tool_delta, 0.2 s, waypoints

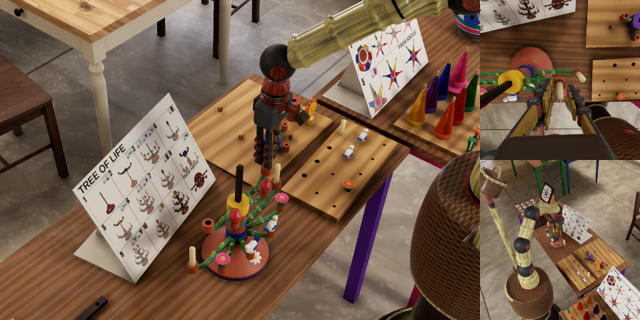R 113 1117 1196, -1 100 0, 59 0 81, 25. Base. Camera 1387, 3 69 72, 100 -4 0

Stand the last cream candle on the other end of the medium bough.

R500500489 B500500500
